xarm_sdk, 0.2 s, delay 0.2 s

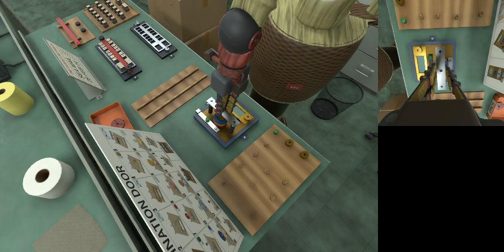R 435 -264 110, 0 0 -100, 80 -59 0, 25. Base. Camera 784 -268 635, -44 -15 -88, -24 97 -4
arm.set_servo_cartesian([434.7, -264.1, 110.1, -179.9, 0.1, 53.5])
arm.set_gripper_position(158)
base.move(0.0, 0.0, 0.0)

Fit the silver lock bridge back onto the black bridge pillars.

arm.set_servo_cartesian([436.4, -264.8, 107.9, -179.8, 0.1, 53.0])
arm.set_gripper_position(0)
base.move(0.1, -0.1, 0.0)
